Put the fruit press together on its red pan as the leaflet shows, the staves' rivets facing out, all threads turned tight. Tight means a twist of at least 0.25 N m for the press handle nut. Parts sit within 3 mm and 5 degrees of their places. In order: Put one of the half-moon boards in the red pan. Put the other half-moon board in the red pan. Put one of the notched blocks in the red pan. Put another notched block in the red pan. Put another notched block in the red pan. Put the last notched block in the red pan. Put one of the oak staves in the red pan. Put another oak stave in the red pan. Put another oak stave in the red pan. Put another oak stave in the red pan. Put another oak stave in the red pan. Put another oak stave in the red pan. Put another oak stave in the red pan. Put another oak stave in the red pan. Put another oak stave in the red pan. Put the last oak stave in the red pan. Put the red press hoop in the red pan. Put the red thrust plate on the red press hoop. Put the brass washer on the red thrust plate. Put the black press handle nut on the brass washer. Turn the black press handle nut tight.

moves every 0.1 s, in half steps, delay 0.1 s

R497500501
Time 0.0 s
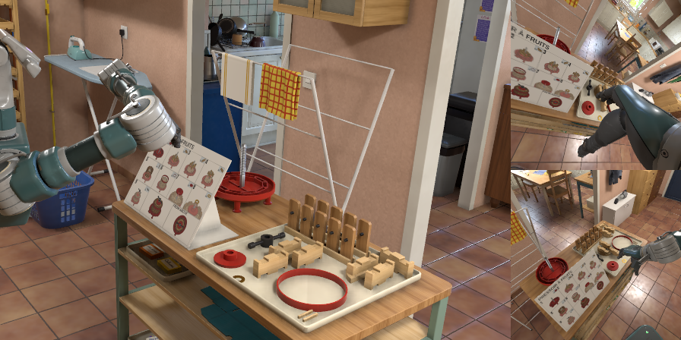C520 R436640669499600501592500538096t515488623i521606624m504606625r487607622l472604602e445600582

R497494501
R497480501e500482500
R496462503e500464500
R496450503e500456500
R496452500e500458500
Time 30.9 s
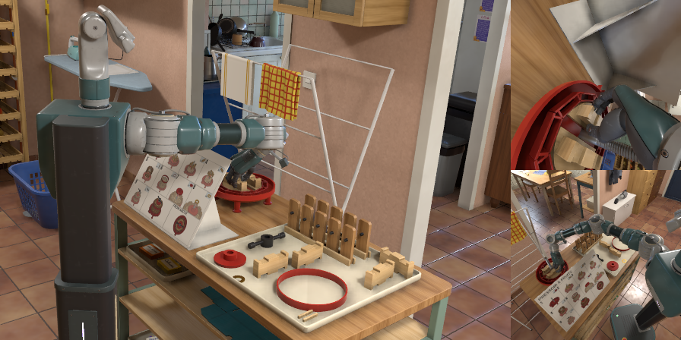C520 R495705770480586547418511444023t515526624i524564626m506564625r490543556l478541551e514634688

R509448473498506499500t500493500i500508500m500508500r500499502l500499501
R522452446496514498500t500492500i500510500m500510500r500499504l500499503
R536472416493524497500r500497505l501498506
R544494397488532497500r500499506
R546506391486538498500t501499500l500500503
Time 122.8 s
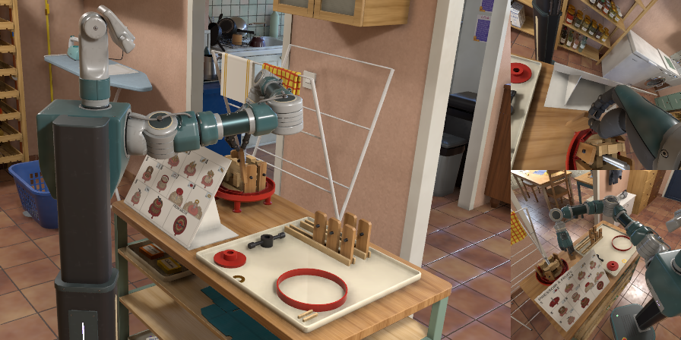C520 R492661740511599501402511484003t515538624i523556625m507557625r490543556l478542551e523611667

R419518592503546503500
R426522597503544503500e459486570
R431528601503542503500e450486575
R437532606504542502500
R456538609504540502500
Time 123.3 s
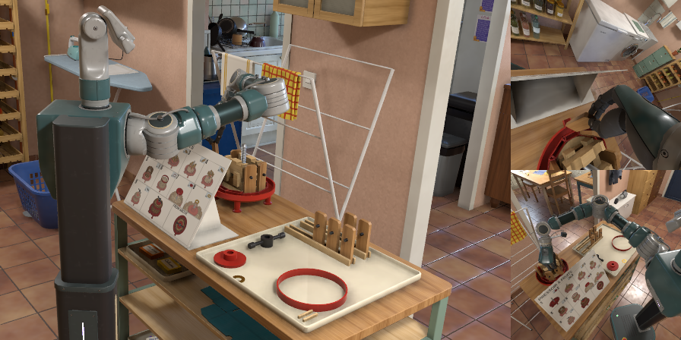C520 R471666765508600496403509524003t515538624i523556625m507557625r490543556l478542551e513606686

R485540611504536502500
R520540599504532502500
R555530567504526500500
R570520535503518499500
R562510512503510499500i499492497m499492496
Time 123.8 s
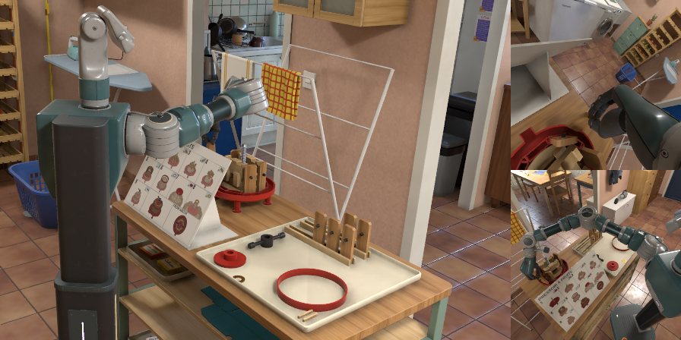C520 R469675791505600495415507552003t515538624i523556625m507557625r490543556l478542551e500612703

R540506503
hold
R502500496
R497498497
hold
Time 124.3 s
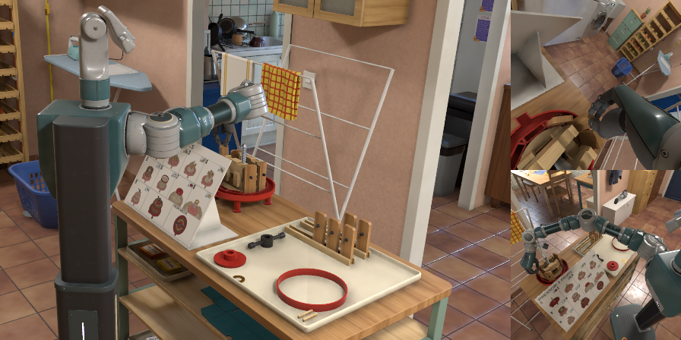C520 R479677793505600496417507555003t515538624i524556625m506556624r490543556l478542551e500615703

R500500494503504503500
R505502487510508513500
R509502482515510517500
R508498486510506513500
hold
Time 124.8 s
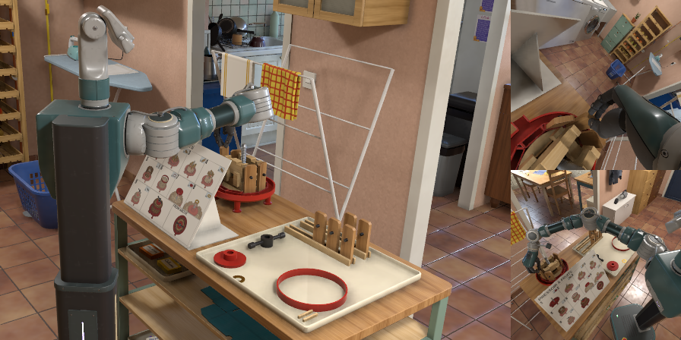C520 R480678792498600502420498559003t515538624i524556625m506556624r490543556l478542551e506617698

R494498500
hold
hold
hold
R500498496
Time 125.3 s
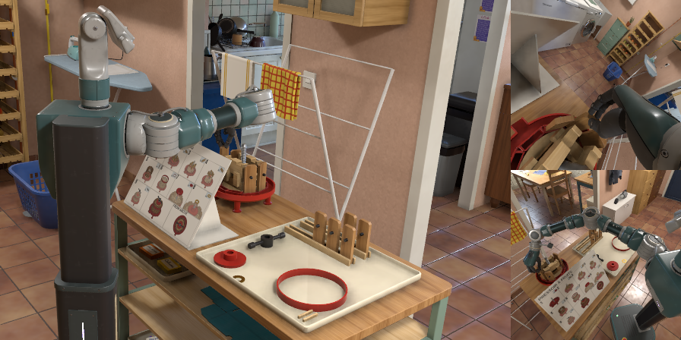C520 R480678791496600503420495560003t515538624i524556625m506556624r490543556l478542551e506617697

R500498496
hold
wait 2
R497500497
R497502497503500499500
R497504497
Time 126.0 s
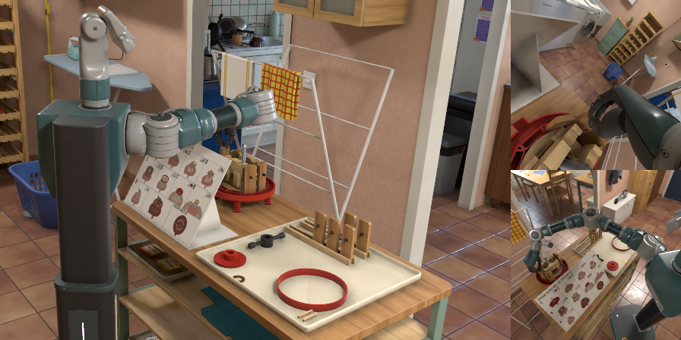C520 R481678791496600503420495560003t515538624i524556625m506556624r490543556l478542551e507617697

R498506495
R497508497
R499510497
R499508497
R497508497
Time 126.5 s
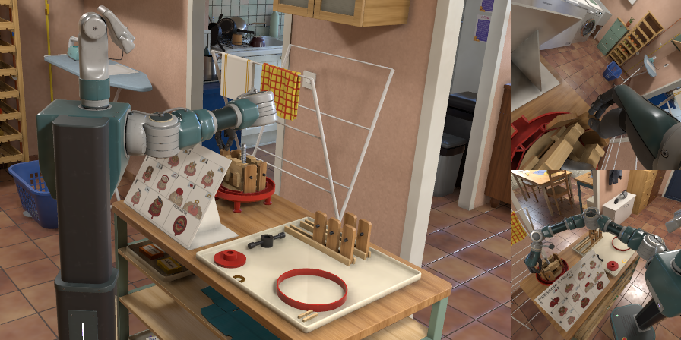C520 R481680791496600504420495560003t515538624i524556625m506556624r490543556l478542551e507618696

R497508497
R497510497
R499510497
R499508497
R497504497
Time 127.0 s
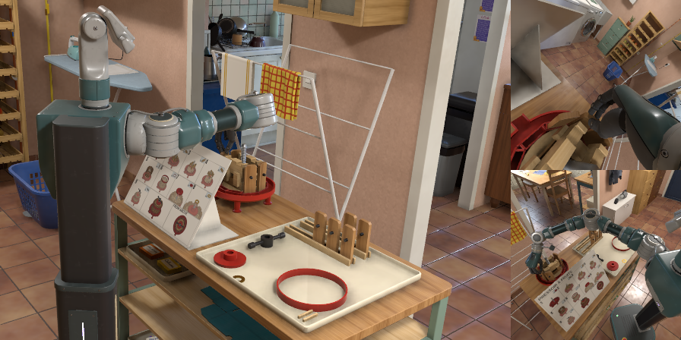C520 R481683791496600504420495560003t515538624i524556625m506556624r490543556l478542551e507620697

hold
hold
hold
R499500497t501509497i499495498m499495498
R499498497t500502500i500499500m500499500
R497496497t500499500i500501500m500501500
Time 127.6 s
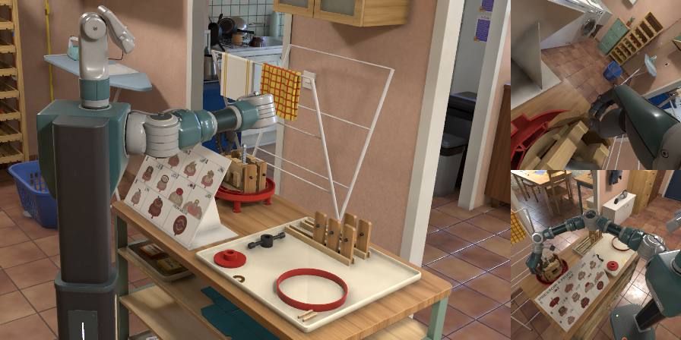C520 R481684791496600504420495560004t515537624i524556625m506556624r490543556l478542551e507620697

R497490497t500499500i500502500m500502500
R497474497t500499500i500502500m500502500
R500458489t500498500i500503500m500503500
R514460456t500492500i500508500m500508500r500500503l500500502e530478464
R530476415t500490500i500510500m500509500r500498506l501498505e555482427
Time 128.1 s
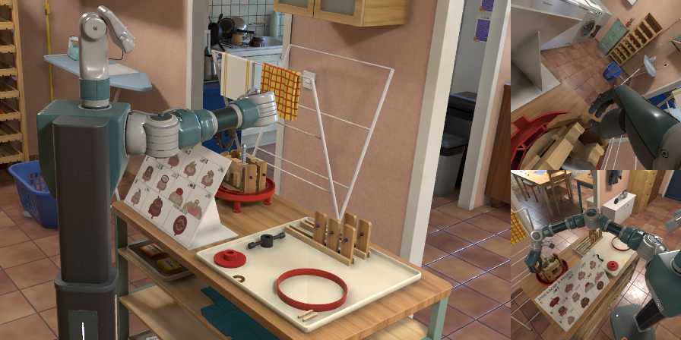C520 R481678790497600504420495560010t515535624i524560625m506560625r490543556l478542551e508618695

R545496384t500491500r500496505l501497504e569496394
R548512371m500504500r500498505l501498504e566510380
R549520369499504502500i499502500r500501503l500500503
R547520372498510499500r500501503
R550518378499524497500r500500502l500500502
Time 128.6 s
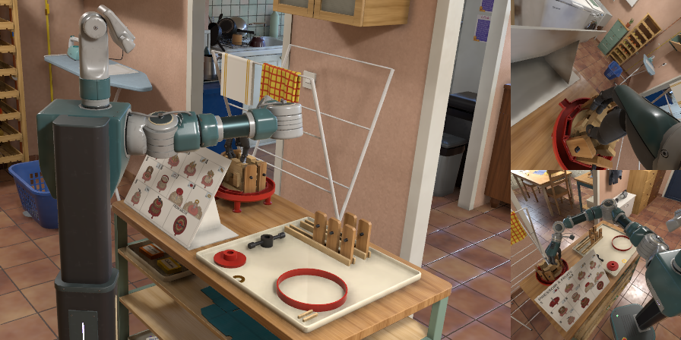C520 R494679759497600505422494562029t515525624i524569625m506569625r490541564l478539558e524618667

R551516385499538497500
R556514393501548498500r500499501
R561512402500552496500e492554365
R567512410500556496500e482544378
R569510420500558496500e476536395
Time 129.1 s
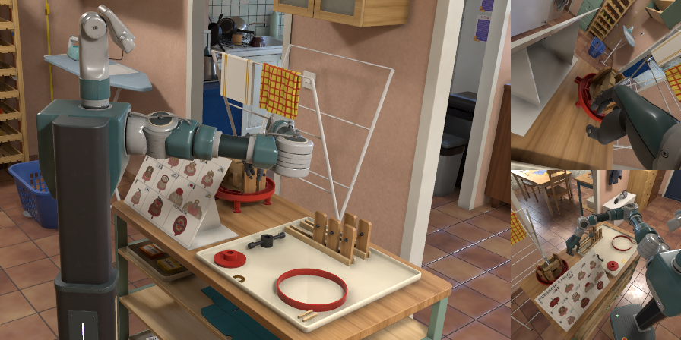C520 R510683731502600506451496587030t515524624i523570625m506569625r490540566l478539559e528630630

R576508425498560495500
R579506433498560495500
R585506440497562497500e475510438
R589504445497562497500e479510455
R594502454498560495500e485508468
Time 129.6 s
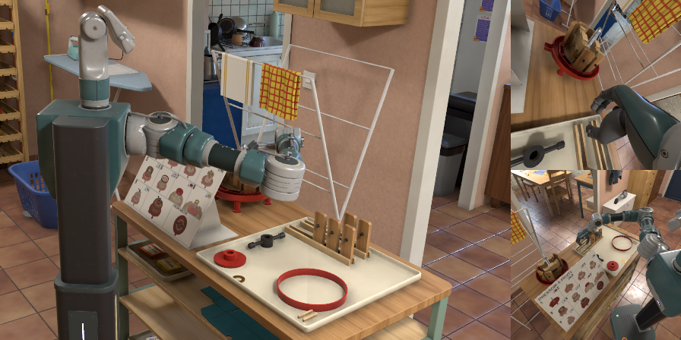C520 R532685712507600502504498600030t515524624i523570625m506569625r490540566l478539559e521637607

R597502457496560494500e492506484
R598500460495558496500
R602498461497558497500
R605500460497554497500e506496511
R604502462497548497500e510498519
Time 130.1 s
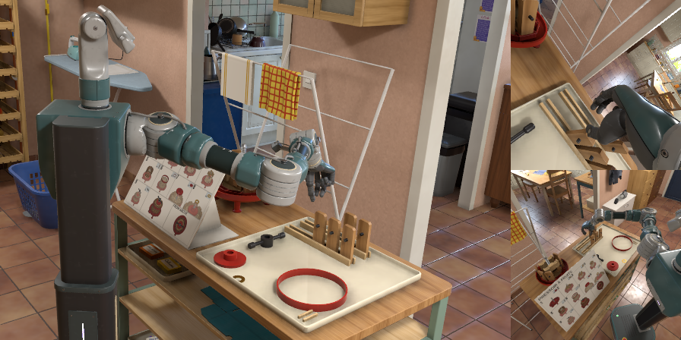C520 R559685701510599495555499584030t515524624i523570625m506569625r490540566l478539559e519637602

R593502467496540498500e511498522
R579504471496530498500e511496522
R556512479496518498500e508500518
R535516488499508497500
R517510496
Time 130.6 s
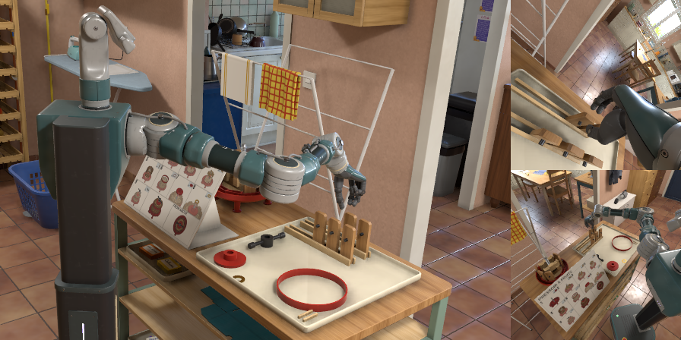C520 R580688693508599490576501565030t515524624i523570625m506569625r490540566l478539559e521637606

hold
hold
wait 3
R495500502
R494500504
hold
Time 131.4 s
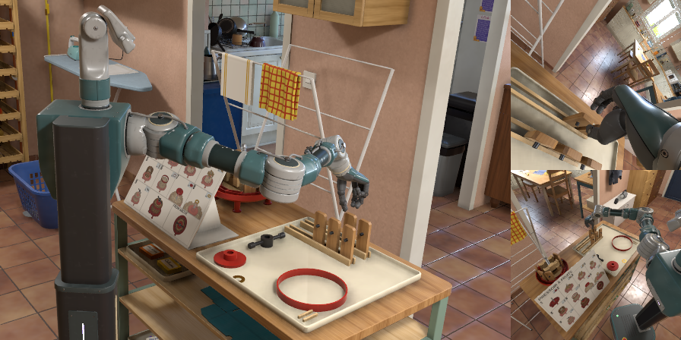C520 R581689693509599490576500565030t515524624i523570625m506569625r490540566l478539559e521637606

hold
hold
R497502501t500503500i500497500m500497500
R499508502t500504500i500496500
R499514502t500504500i500496500m500496500
R500518500t500504500i500496500m500496500
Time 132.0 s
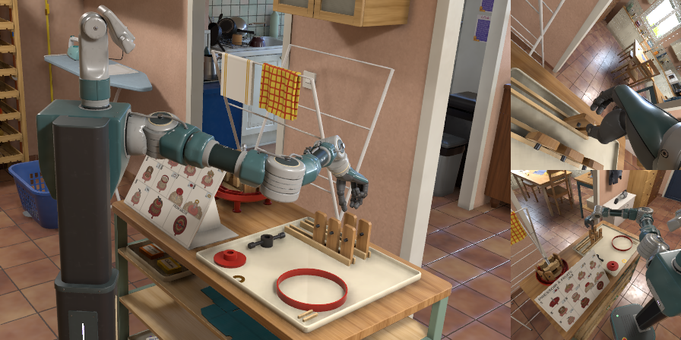C520 R581689693509599490576500565025t515527624i523567625m506567625r490540566l478539559e522637607

R497520501t500503500i500496500
R497520501t500503500i500496500m500496500
R498514499t500503500i500496500m500496500
R498510499t500503500i500496500
Rt500503500i500496500m500496500
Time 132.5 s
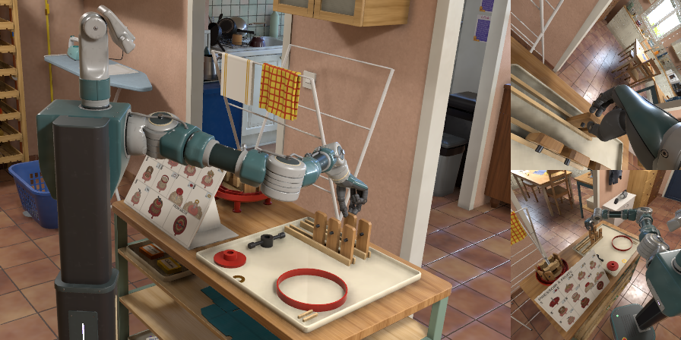C520 R581694694509599490576500565014t515532624i523561625m506561625r490540566l478539559e522637608

Rt500504500i500496500
Rt500501500i500499500m500496500
Rt500499500i500501500m500496500
Rt501507498i499496499m500498499l501500500
Rt501515496i499493498m500497498r500500497l501500498
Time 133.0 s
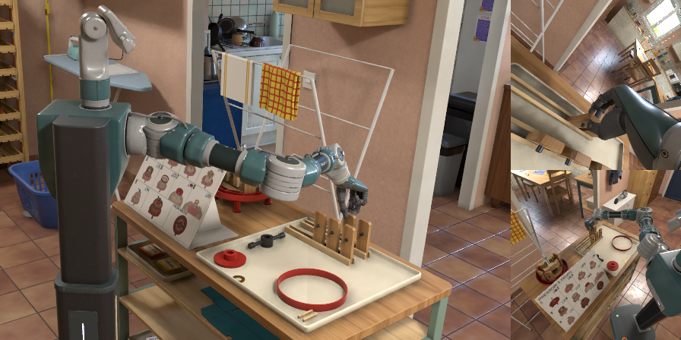C520 R581695693509599490576500565010t515532625i524558625m506556625r490540566l478539559e522637608

Rt502520493i499491497m500494496
Rr500500497l501500497
R497496501i498490496m499491496r500500497
R497484501l501500498
R496470500t502517494r500500497l500500498
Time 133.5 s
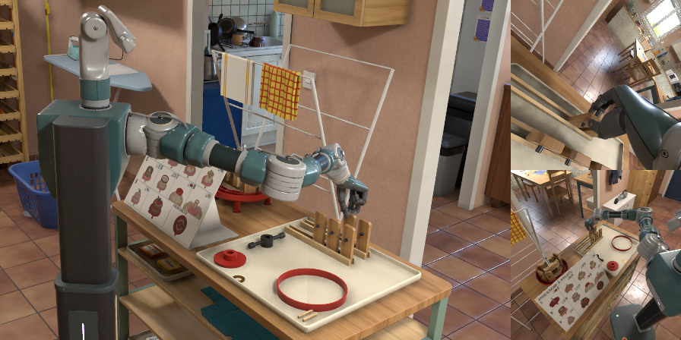C520 R581695694509599490576500565006t515536624i524557625m506557625r490540562l479539556e522637608

R488448504498498499500
R478434513m500493497r500501497l500500498e502500505
R444442538500492500500
R409464558500486500500r500501498l500501498
R389484572500482500500
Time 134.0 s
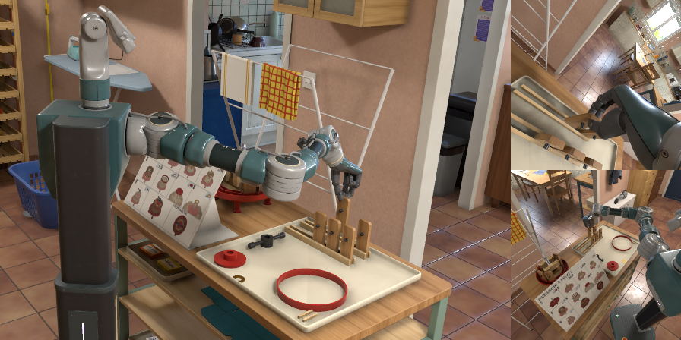C520 R574682699510599490573500568006t515535624i524557625m506556625r490541558l479539553e522636608

R386496575500482500500e514494536
R386502574500480500500r499501499l500501499e515494543
R386502574500478500500e516490550
R386498573499476502500
R387494571499476502500r500502499l500501499
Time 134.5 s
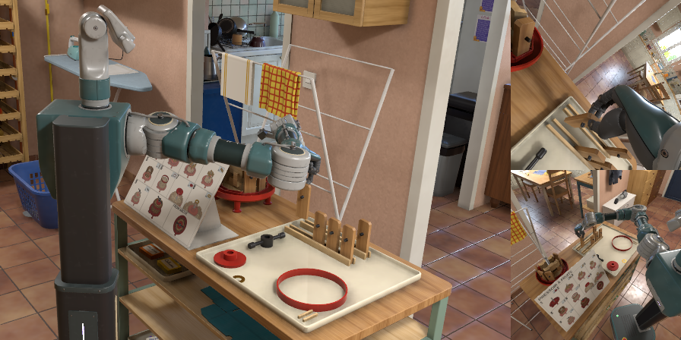C520 R544682718512599492560500580006t515535624i524557625m506556625r490542557l478541551e526634617

R387490571500476500500
R387488571500476500500
R387484571500478500500
R389480572502478501500
R389478572502480501500
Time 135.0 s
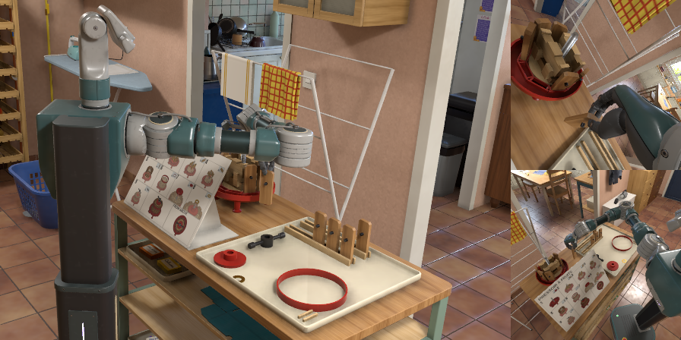C520 R514679738513599494541500591006t515535624i524557625m506556625r490543556l478542550e529627638

R394480569500482500500
R410486563500486500500e483472590
R429494558502490501500e478474580
R458502545502494501500
R480508533
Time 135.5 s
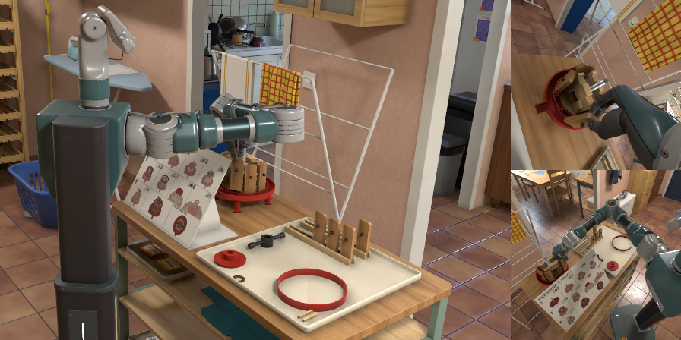C520 R491676755514599496529500596006t515535624i524557625m506556625r490543556l478542550e526619663

R493506517
hold
hold
hold
hold
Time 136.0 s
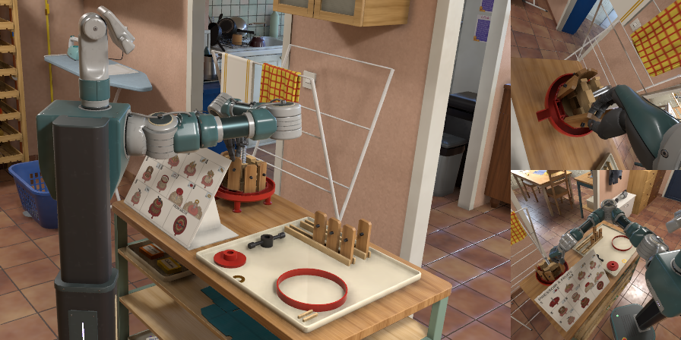C520 R490677759513599496528500596006t515535624i524557625m506556625r490543556l478542550e524618668

hold
R500498496
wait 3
R496500498
R497502501499500497500
R498504506
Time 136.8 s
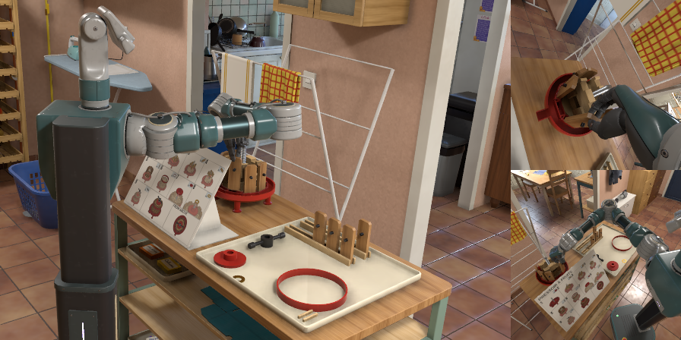C520 R490677758513599496528500596006t515535624i524557625m506556625r490543556l478542550e524618668

R499506508499502497500
R499506508497502497500
R500506506497502497500
R500506506
R498506504
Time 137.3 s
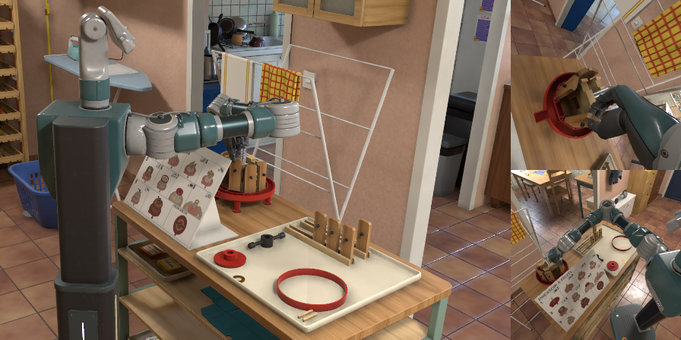C520 R490679761516599494529501596006t515535624i524557625m506556625r490543556l478542550e523618671

R498506499
R499508497
R499510497
R498510499
R496510498
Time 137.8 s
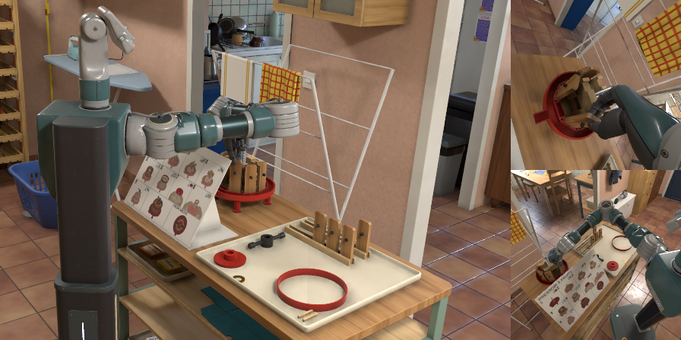C520 R491682761516599494530501596006t515535624i524557625m506556625r490543556l478542550e522618672

R496508498
R496508498
R498508499
R499508497
R499506497
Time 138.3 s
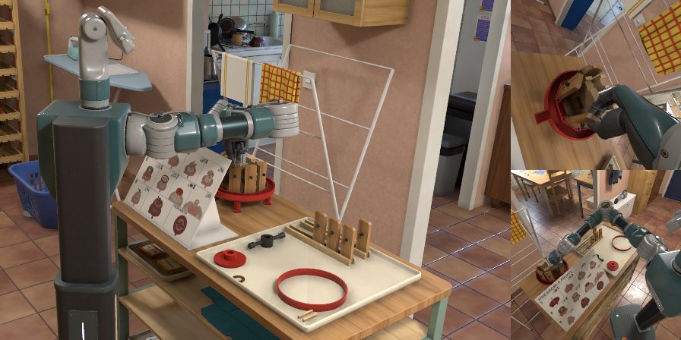C520 R490685762516599494530501595006t515535624i524557625m506556625r490543556l478542550e522619673

hold
hold
R499498497
hold
hold
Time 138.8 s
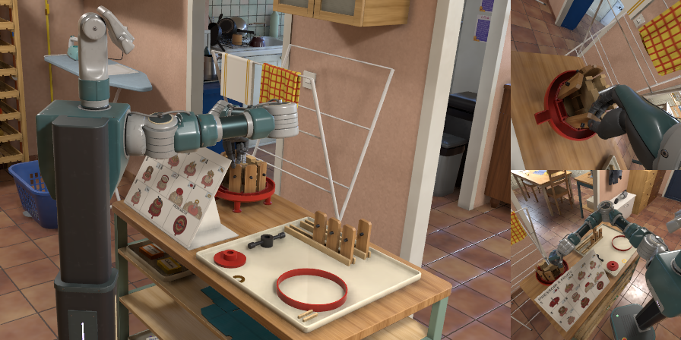C520 R491685762516599494530501596006t515535624i524557625m506556625r490543556l478542550e522619673

R497500497
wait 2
R499498497t501509497i499495498m500496498
R499496497t500501500i500499500m500499500
R499494497t500499500i500501500m500501500
R497490497t500499500i500502500m500502500
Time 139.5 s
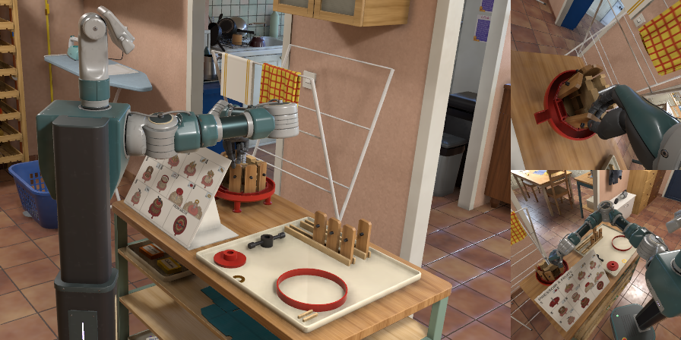C520 R491684762516599494530501596008t515534624i524558626m506557625r490543556l478542550e522619673

R497476497t500499500i500502500m500503500
R500460494500498500500t500498500i500503500m500503500
R519460475499486502500t500492500i500509500m500509500r500498504l501498504
R543472453499470502500t500492500i500509500m500509500r500499503l500499503
R559488433498452504500i500507500r500498506l501498505
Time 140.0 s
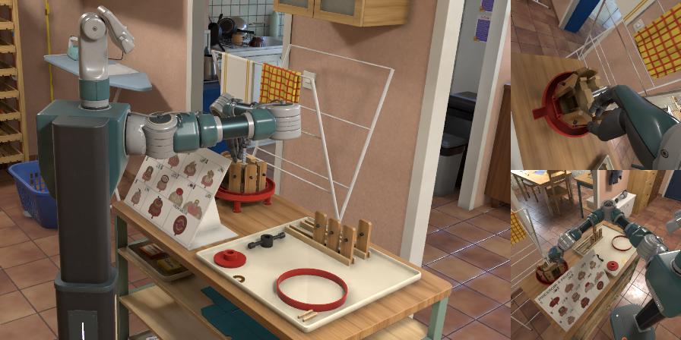C520 R493678759516599494523502597020t515529624i524564625m506564625r490542558l478541553e524619669

R564500427496442505500t500497500r500499504l500499503
R563506430496436505500r500500504
R560506436496432505500m500501500r500500502l500500502
R557506439495430502500r500500502
R557506439495428502500r500500502l501500502
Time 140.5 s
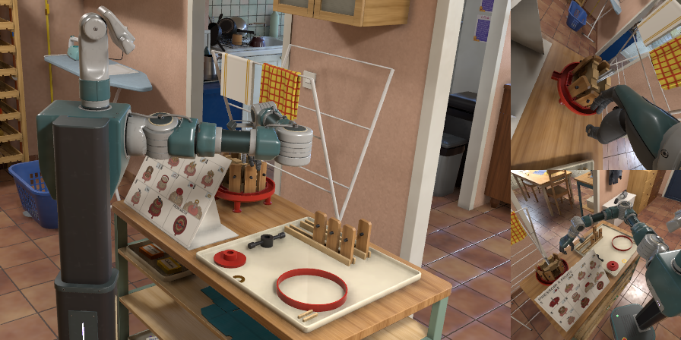C520 R511678741513599499469505595029t515525624i524569625m506569625r490541564l478539557e529626640

R555506440495426502500r500500502e496516472
R555506440495426502500r500499501l501500502
R554504442496426500500r500499501
R552506441494426500500
R551506443494424500500
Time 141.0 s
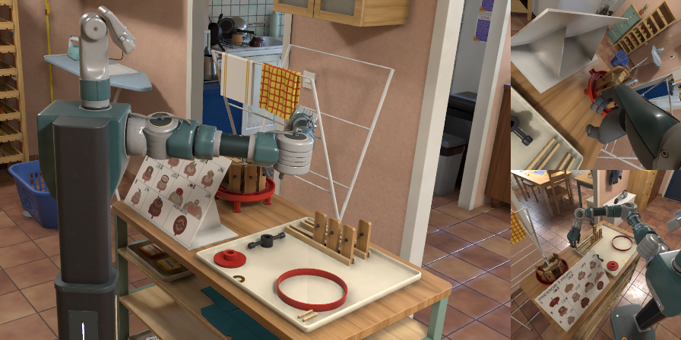C520 R526680726511599503417507556030t515524624i524569625m506570625r490540566l479539560e529629633

R552506441493424497500
R555506440493426495500
R555506438493428495500
R556506436493430495500
R558506437494430493500
